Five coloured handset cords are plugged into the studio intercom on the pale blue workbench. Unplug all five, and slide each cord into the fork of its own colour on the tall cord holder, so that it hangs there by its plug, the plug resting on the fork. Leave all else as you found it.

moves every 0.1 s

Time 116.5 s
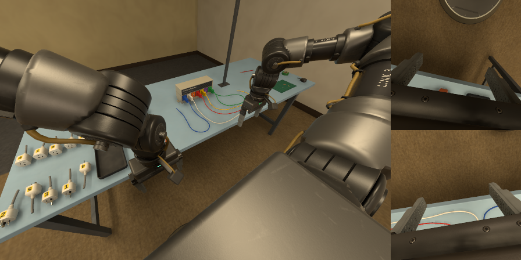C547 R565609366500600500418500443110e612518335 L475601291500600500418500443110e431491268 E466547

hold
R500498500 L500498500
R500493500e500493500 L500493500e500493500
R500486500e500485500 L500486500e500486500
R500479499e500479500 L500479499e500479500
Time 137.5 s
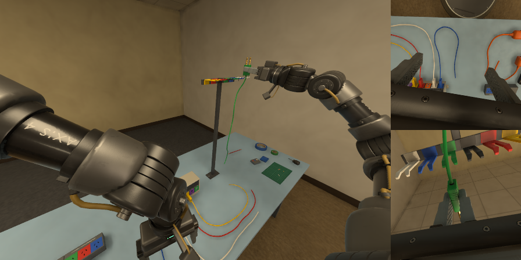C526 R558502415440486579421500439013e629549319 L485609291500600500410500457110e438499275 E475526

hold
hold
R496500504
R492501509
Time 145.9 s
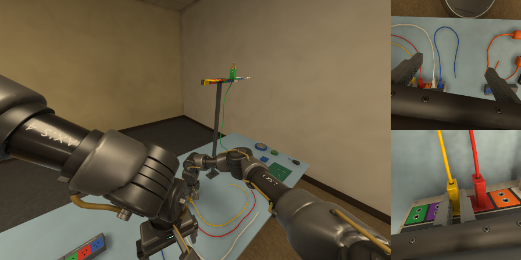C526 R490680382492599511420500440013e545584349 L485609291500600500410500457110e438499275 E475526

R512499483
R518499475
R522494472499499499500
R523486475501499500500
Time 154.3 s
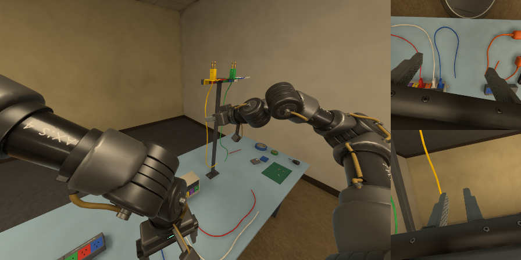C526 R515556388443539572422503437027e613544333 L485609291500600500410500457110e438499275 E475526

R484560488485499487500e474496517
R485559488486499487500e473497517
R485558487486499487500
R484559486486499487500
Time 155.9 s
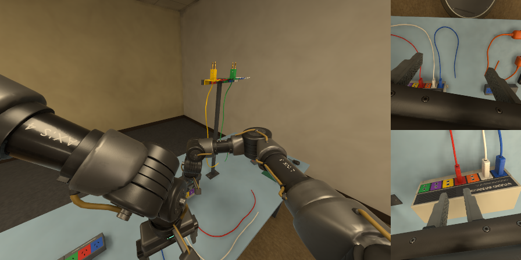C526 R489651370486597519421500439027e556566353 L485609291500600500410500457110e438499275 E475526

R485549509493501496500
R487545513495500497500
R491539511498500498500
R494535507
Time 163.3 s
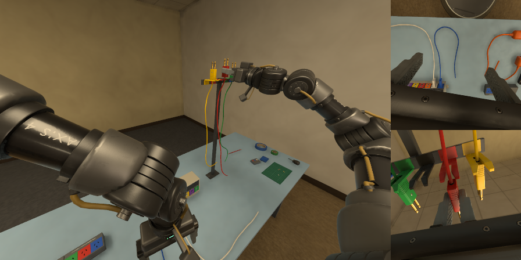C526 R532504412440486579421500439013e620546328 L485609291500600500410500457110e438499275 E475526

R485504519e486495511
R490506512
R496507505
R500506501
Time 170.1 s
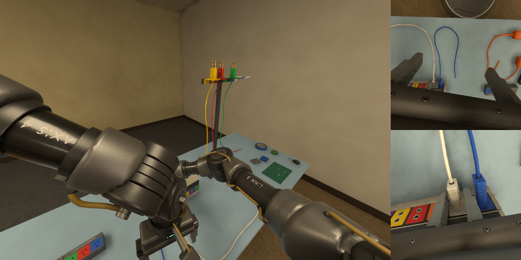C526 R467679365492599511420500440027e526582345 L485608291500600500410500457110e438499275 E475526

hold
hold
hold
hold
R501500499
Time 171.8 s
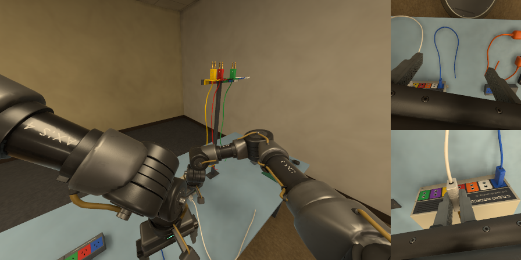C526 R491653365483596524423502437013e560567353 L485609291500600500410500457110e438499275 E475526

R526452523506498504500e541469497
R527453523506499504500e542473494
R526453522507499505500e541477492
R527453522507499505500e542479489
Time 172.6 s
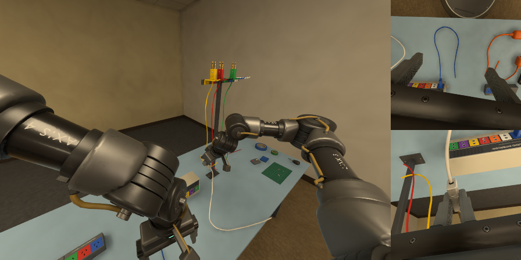C526 R515612385467584543425504434013e595549345 L485609291500600500410500457110e438499275 E475526

R526451523510499507500
R526451523510500508500e534491479
R526452523511500508500
R526451523511500509500
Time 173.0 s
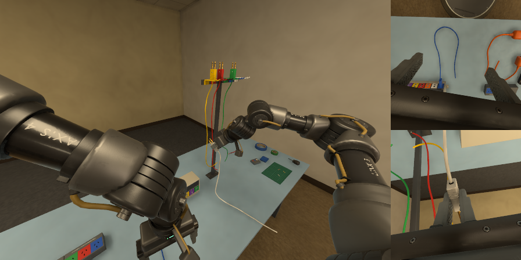C526 R526592394458573554425505434013e610546336 L485609291500600500410500457110e438499275 E475526

R526451523511501510500
R527450522511501510500
R526450522512501510500
R526450522512500511500
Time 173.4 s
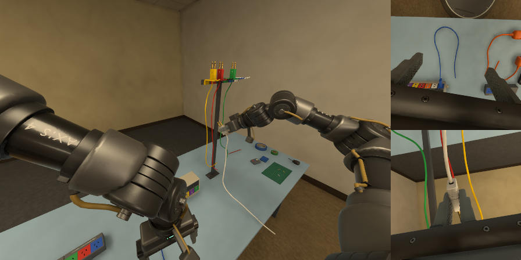C526 R536571403449557565423504436013e620547328 L485609291500600500410500457110e438499275 E475526

R527450523512501511500
R527449523512501511500
R527449522512501510500
R527449522512501510500e510500489
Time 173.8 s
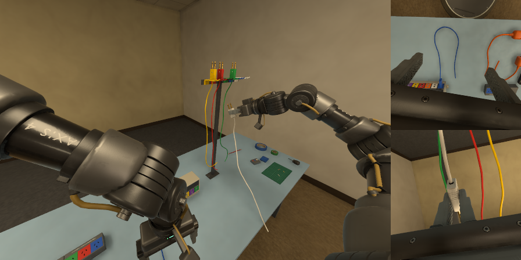C526 R548551413443537573422503437013e627549322 L485609291500600500410500457110e438499275 E475526

R527450521512501511500e508500491
R527449521513501511500e505499494
R527449521512501511500
R528449522512501511500
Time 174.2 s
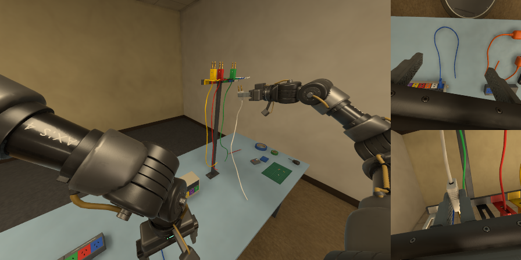C526 R558532421440518578421502438013e629548320 L485609291500600500410500457110e438499275 E475526

R527450521512501510500
R527450520512501510500
R525452518511501510500
R523458517510501509500
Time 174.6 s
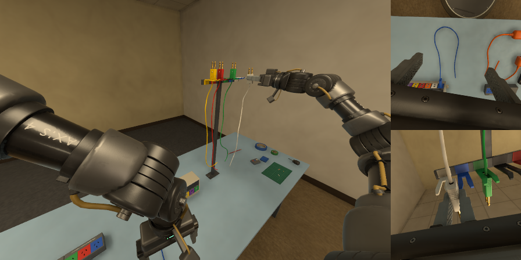C526 R570510430439495579421500439013e626547322 L485609291500600500410500457110e438499275 E475526

R517468513508501507500
R511480508505500504500
R505490503503500502500
hold
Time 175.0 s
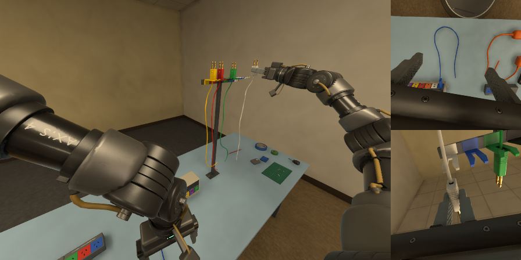C526 R574503433440487579421500439013e624545324 L485609291500600500410500457110e438499275 E475526

hold
hold
hold
hold
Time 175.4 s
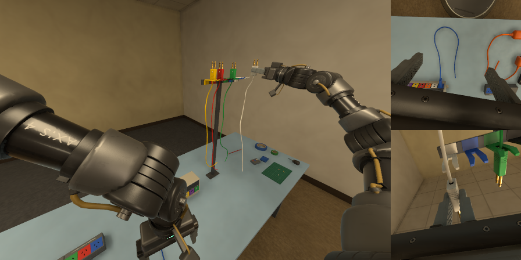C526 R574503433440486579420500439013e624545324 L485609291500600500410500457110e438499275 E475526

hold
R499500499
hold
hold
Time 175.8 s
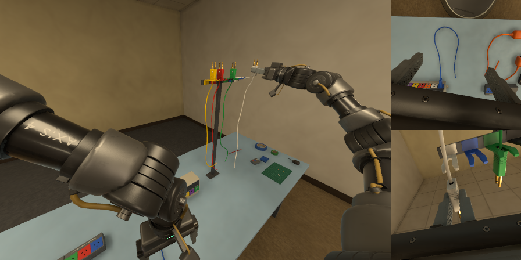C526 R574503433440486579420500439013e624545324 L485609291500600500410500457110e438499275 E475526

hold
hold
hold
hold
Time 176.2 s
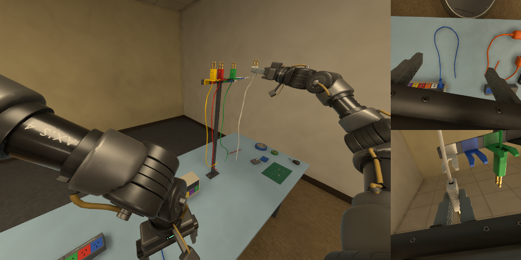C526 R574503433440486579420500439013e624545324 L485609291500600500410500457110e438499275 E475526

hold
R495499505
R491499510
R486500516e487492511
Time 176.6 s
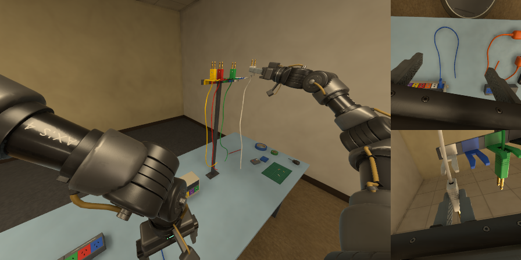C526 R572503436440486579421500439013e622545326 L485609291500600500410500457110e438499275 E475526

R484500520
R483500521
R485503519
R490507512
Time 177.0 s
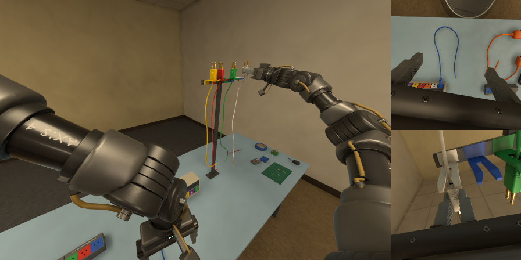C526 R566504443440486579421500439013e615542331 L485609291500600500410500457110e438499275 E475526

R495508506
R500506501
hold
hold
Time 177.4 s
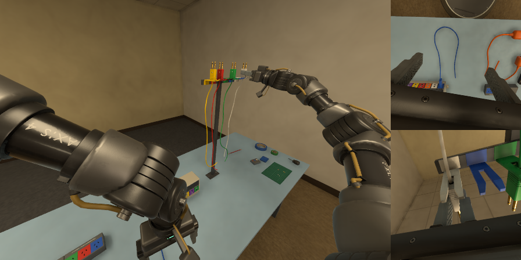C526 R565506445440486579420500439013e614543332 L485609291500600500410500457110e438499275 E475526

hold
hold
hold
hold
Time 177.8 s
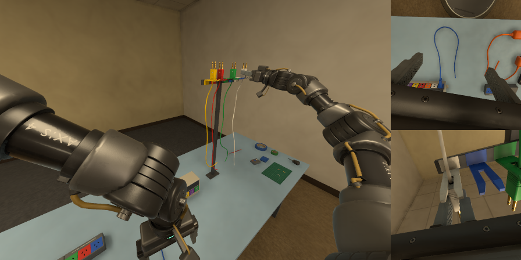C526 R565506445440486579420500439013e614543332 L485609291500600500410500457110e438499275 E475526

hold
R499500500500500500514
hold
hold
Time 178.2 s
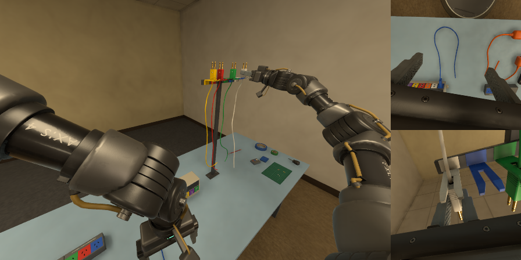C526 R565506445440486579420500439025e614543332 L485609291500600500410500457110e438499275 E475526

hold
hold
R500499499
R502499497
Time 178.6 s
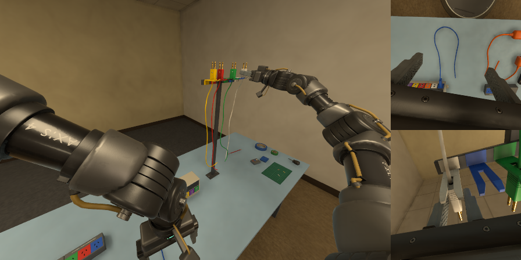C526 R565506445440486579420500439027e614543332 L485609291500600500410500457110e438499275 E475526

R506499492
R512499484
R519498473
R518503466498500499500
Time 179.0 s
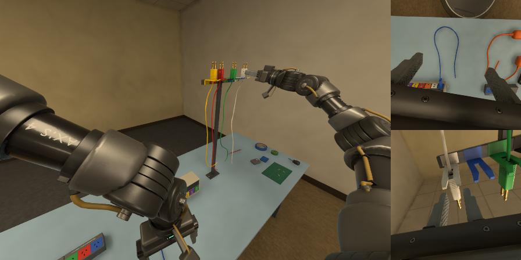C526 R571506437440486579420500440027e620545327 L485609291500600500410500457110e438499275 E475526

R504517465495500496500
R486532468492499493500
R473542472490499491500
R467545476490499490500
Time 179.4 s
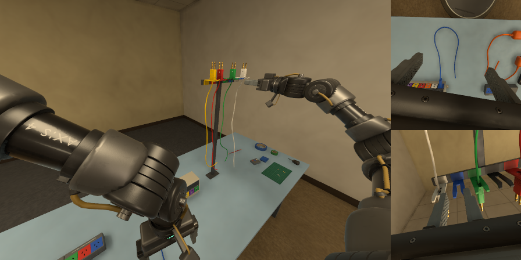C526 R565519424439501580420501439027e629549320 L485609291500600500410500457110e438499275 E475526

R466546477489499490500
R466546476489499490500e501498498
R467545476489499490500
R467545475489499490500
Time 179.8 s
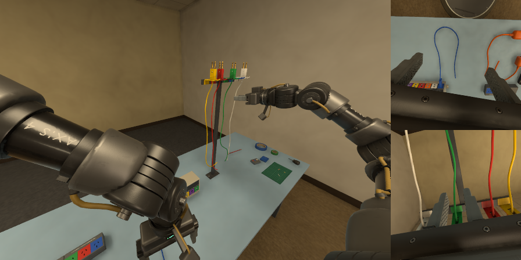C526 R551538415440521578421503439027e630550318 L485609291500600500410500457110e438499275 E475526

R466546476489499490500
R466546476489499490500
R467545476489499490500
R467545475489499490500
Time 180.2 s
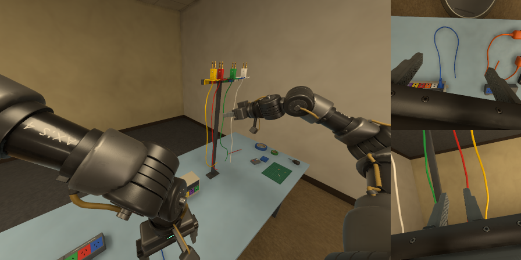C526 R538557404444541572422504437027e626549322 L485609291500600500410500457110e438499275 E475526

R468545475489499491500
R467545475488499491500e478489519
R467545475489499490500
R468544475489499490500
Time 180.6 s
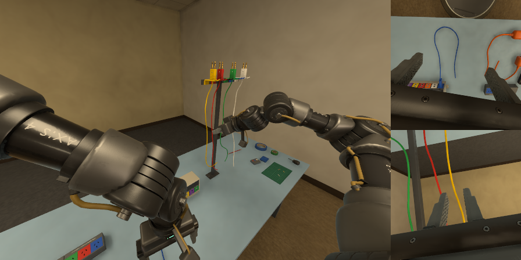C526 R526573396449556565423504436027e618545330 L485609291500600500410500457110e438499275 E475526

R468545475489499490500
R468544475489499490500
R468544475489500490500
R468544474489500491500
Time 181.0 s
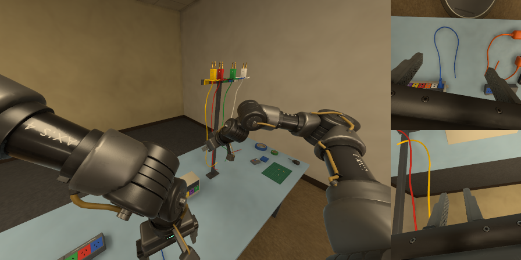C526 R512594384459574554424505435027e603544340 L485609291500600500410500457110e438499275 E475526

R467544474489500491500e453497522
R467544475490500492500e450500520
R468543476490500492500e448504518
R468543476490501493500e448508515
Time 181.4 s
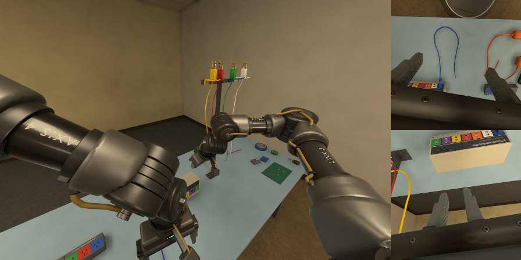C526 R498612374468585542425504434027e583544348 L485609291500600500410500457110e438499275 E475526

R468543476490501493500e447513513
R467543477491501493500e447515510
R466542477491502494500
R466542477492502495500
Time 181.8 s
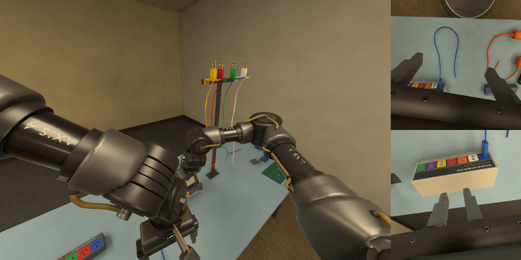C526 R486627366476592532424503436027e561550353 L485609291500600500410500457110e438499275 E475526

R466542477492502495500
R466543478492502495500
R466543479492503495500
R468542482492503496500
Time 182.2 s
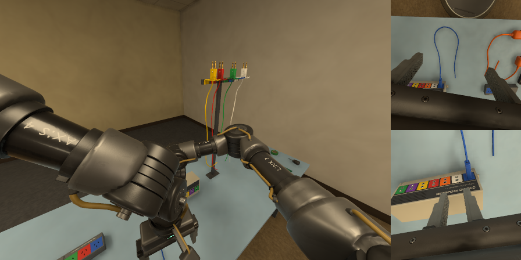C526 R471647356485597521421501438027e540561352 L485609291500600500410500457110e438499275 E475526

R470544489492502496500e459526489
R476545499493501496500
R482544508495500496500
R488542511497500497500
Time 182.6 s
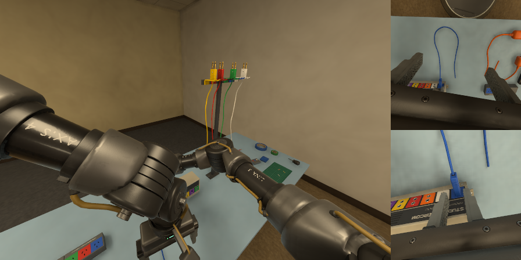C526 R461666356492599512420500440027e524572347 L485609291500600500410500457110e438499275 E475526

R492537510499500499500
R496532506
R498525504
R500517503
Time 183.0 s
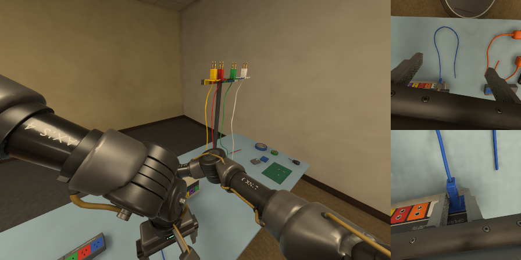C526 R460677358492599511420500440027e519581343 L485609291500600500410500457110e438499275 E475526

hold
R500502501
hold
hold
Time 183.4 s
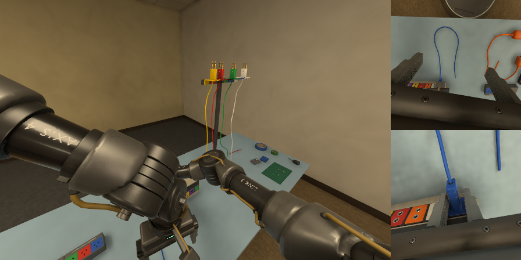C526 R459679359492599511420500440027e519583342 L485609291500600500410500457110e438499275 E475526

hold
hold
hold
R501500500
hold
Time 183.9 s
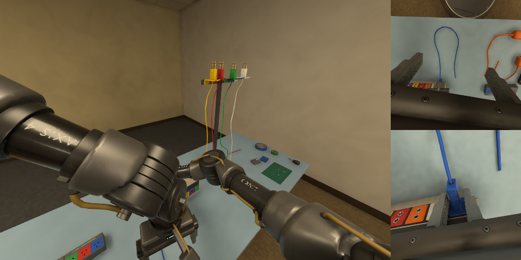C526 R460679359492599511420500440027e519583342 L485609291500600500410500457110e438499275 E475526

hold
hold
R500500500500500500473
hold
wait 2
